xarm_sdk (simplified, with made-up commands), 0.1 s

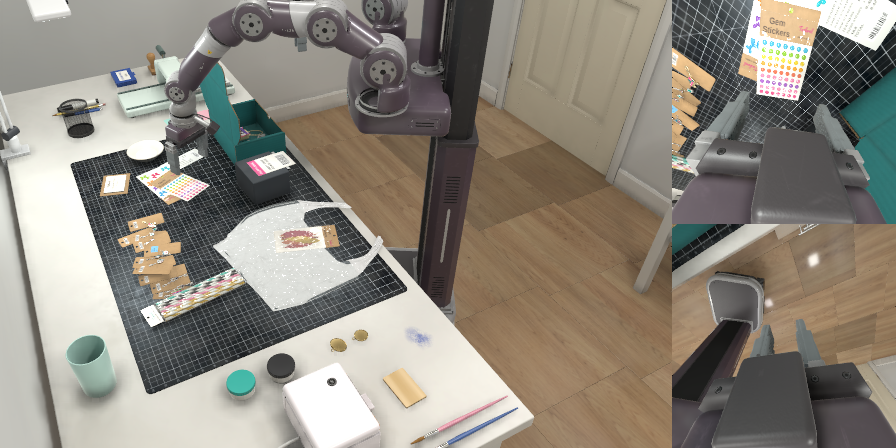R 323 -335 216, -1 0 -100, 33 -94 -1, 34. L 574 170 99, 6 -4 -100, -50 -86 0, 94. Base. Camera 81 1509 1011, 5 -77 -64, -100 -7 0
right.set_servo_cartesian([323.3, -334.9, 216.5, -179.7, 0.4, 19.3])
right.set_gripper_position(307)
left.set_servo_cartesian([574.3, 170.3, 98.6, -179.9, -4.3, -30.1])
left.set_gripper_position(846)
base.move(0.0, 0.0, 0.0)

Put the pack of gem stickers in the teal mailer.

left.set_servo_cartesian([608.3, 159.9, 85.5, -179.9, -5.7, -30.1])
left.set_gripper_position(850)
base.move(-0.1, -0.2, 0.0)
